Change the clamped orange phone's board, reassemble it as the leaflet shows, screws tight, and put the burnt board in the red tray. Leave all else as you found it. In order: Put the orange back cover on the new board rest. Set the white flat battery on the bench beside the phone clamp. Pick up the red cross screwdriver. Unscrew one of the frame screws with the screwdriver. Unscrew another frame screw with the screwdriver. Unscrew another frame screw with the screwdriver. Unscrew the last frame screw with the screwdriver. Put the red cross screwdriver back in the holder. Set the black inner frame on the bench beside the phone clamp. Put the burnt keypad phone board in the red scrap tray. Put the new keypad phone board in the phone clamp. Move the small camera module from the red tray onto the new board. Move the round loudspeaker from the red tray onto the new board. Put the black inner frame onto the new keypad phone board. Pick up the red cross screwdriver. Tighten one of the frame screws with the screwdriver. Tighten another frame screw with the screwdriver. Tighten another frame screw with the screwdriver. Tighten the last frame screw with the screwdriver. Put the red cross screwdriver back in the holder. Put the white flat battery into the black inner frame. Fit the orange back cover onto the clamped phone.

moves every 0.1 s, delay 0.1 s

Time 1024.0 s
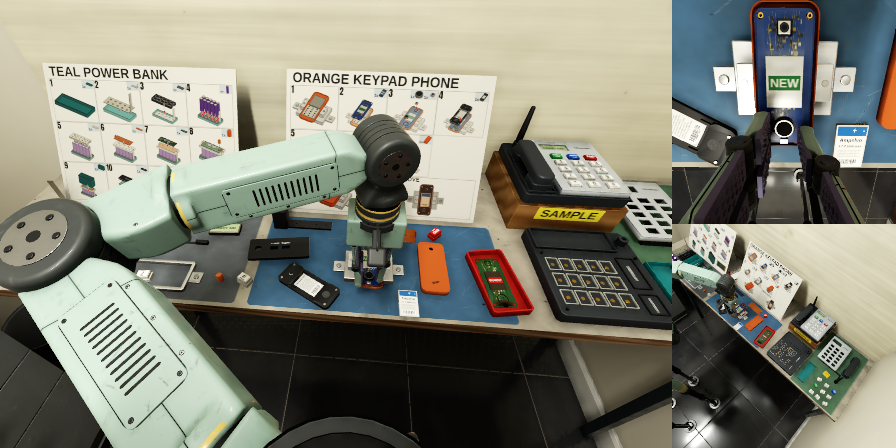C545 R512615341500600500600500491023e428565308 E504545

R477484501500475500500
R467489501500464500500
R461495501500458500500
R460500502500456500500
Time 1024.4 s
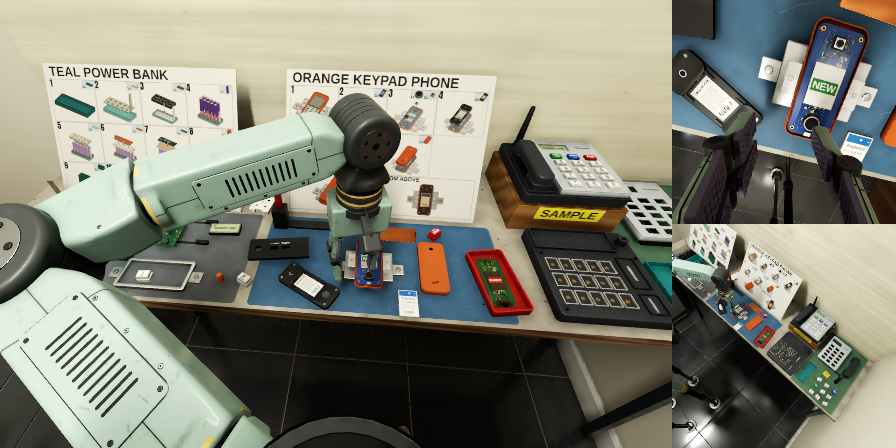C545 R501609341500600500595500531056e421560297 E504545

R462506502500458500500
R468511501500465500500
R479516500500477500500
R489519500500487500500
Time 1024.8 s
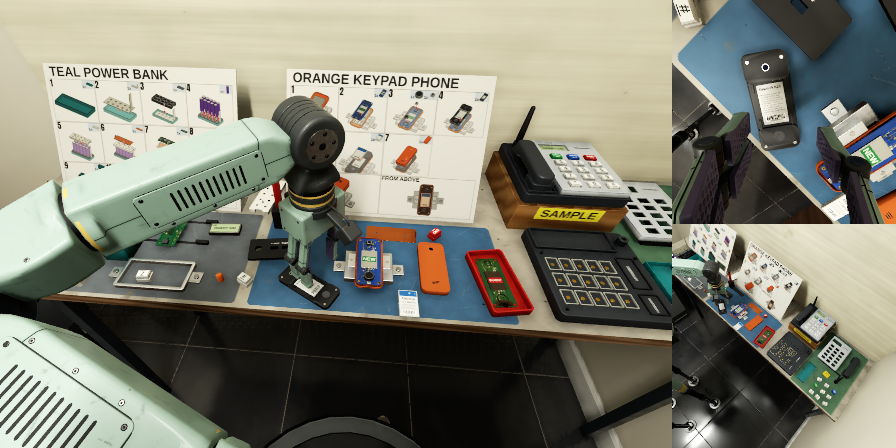C545 R488611342501600500567500574057e416559287 E504545

R496516501
R499510500
R500505500
hold
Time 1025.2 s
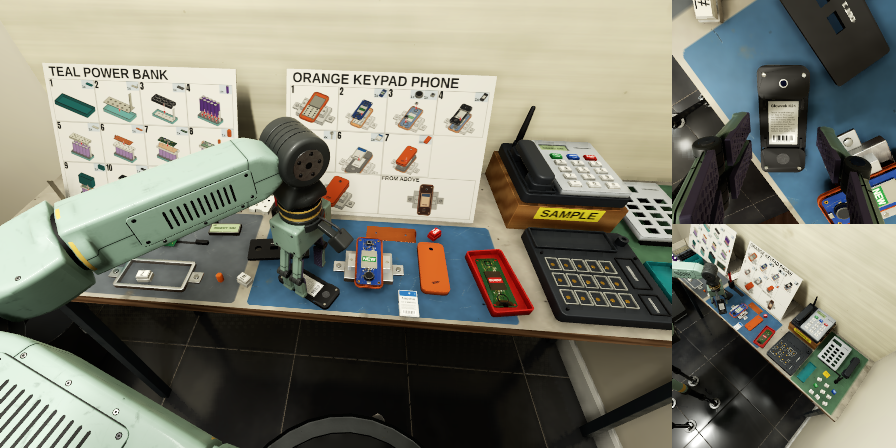C545 R485617342501600500558500581057e415561284 E504545

hold
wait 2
R500502500
R500505500
R500509500
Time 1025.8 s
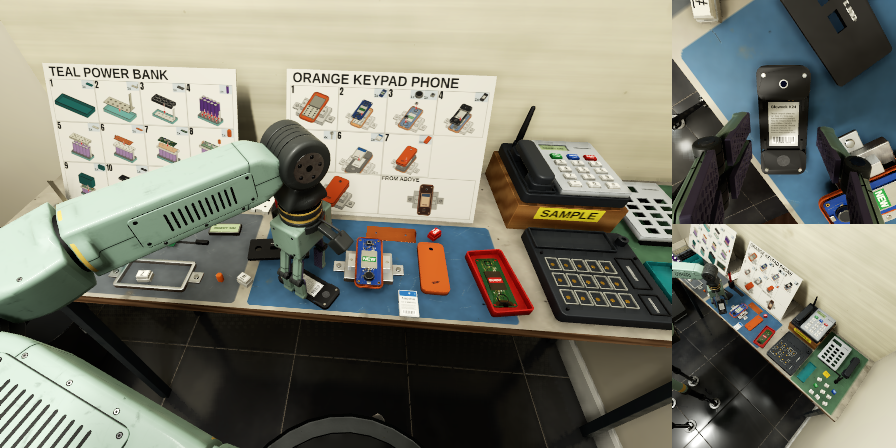C545 R485618342500600500558500581057e415562285 E504545

R500512500
R500512500
R500509500
R500505500500500501500
